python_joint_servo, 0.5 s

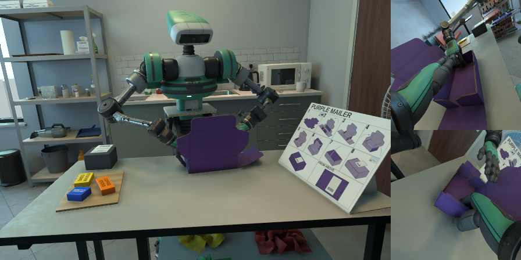R joints 28 50 -46 104 85 -61 -57, 389 -125 16, -1 6 -100, 6 100 6, 3, tips 16 42 122, 20 60 124, 4 60 124, -12 61 121, -28 60 109. L joints 24 51 -43 110 97 -48 -55, 389 65 70, 1 -36 -93, -20 91 -35, 30, tips 55 -104 75, 27 -144 97, 4 -154 102, -18 -145 97, -40 -122 86. Torso joints 284. Base. Camera 1439 -339 456, -94 24 -25, 26 97 -5
right.servo_j([0.495, 0.876, -0.800, 1.823, 1.478, -1.059, -0.997])
right.gripper.move(0.003)
right.move_thumb(0.016, 0.042, 0.122)
right.move_index(0.020, 0.060, 0.124)
right.move_middle(0.004, 0.060, 0.124)
right.move_ring(-0.012, 0.061, 0.121)
right.move_little(-0.028, 0.060, 0.109)
left.servo_j([0.425, 0.884, -0.743, 1.914, 1.685, -0.842, -0.956])
left.gripper.move(0.030)
left.move_thumb(0.055, -0.104, 0.075)
left.move_index(0.027, -0.144, 0.097)
left.move_middle(0.004, -0.154, 0.102)
left.move_ring(-0.018, -0.145, 0.097)
left.move_little(-0.040, -0.122, 0.086)
torso.move(0.284)
base.move(0.000, 0.000, 0.000)

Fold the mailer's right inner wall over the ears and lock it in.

right.servo_j([0.492, 0.874, -0.800, 1.819, 1.478, -1.055, -1.000])
right.gripper.move(0.000)
right.move_thumb(0.018, 0.069, 0.109)
right.move_index(0.020, 0.043, 0.117)
right.move_middle(0.004, 0.050, 0.120)
right.move_ring(-0.012, 0.058, 0.120)
right.move_little(-0.027, 0.059, 0.109)
left.servo_j([0.467, 0.909, -0.811, 2.134, 1.216, -0.753, -0.395])
left.gripper.move(0.031)
left.move_thumb(0.055, -0.103, 0.075)
left.move_index(0.026, -0.143, 0.097)
left.move_middle(0.004, -0.153, 0.102)
left.move_ring(-0.018, -0.144, 0.097)
left.move_little(-0.040, -0.122, 0.085)
